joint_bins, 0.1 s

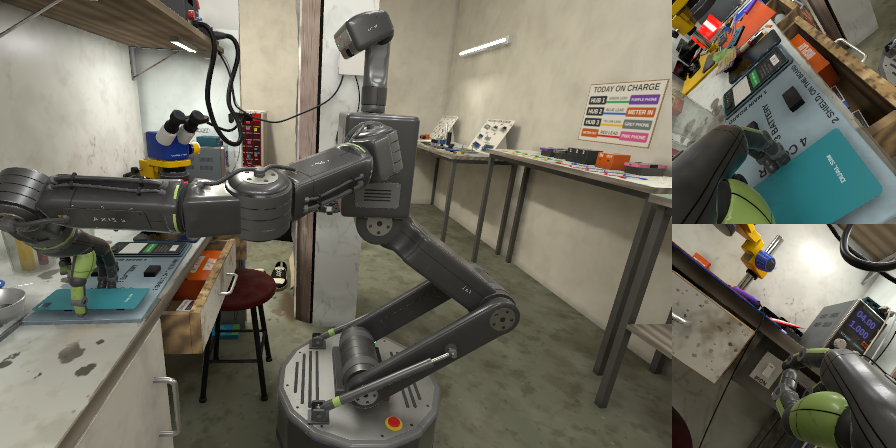R joints -64 40 27 109 23 26 23, 283 -447 637, 71 5 -70, 70 6 71, 0, tips 33 78 95, 29 110 121, 6 40 64, -10 38 59, -22 38 54. L joints 74 52 -66 50 113 -91 -90, 531 394 745, 3 -1 -100, -7 100 -1, 68, tips 15 -6 124, 24 -89 125, 7 -89 125, -10 -40 62, -21 -39 56. Torso joints 226. Base. Camera 168 978 1071, -7 -95 -30, -100 6 5

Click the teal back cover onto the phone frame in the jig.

128 128 128 128 128 128 128 0 128 128 128 128 128 128 128 128 128 128 128 128 128 128 128 128 128 128 128 128 128 128 143 128 128 128 128 128 128 128 128 128 128 128 128 128 128 128 128 128 128 128
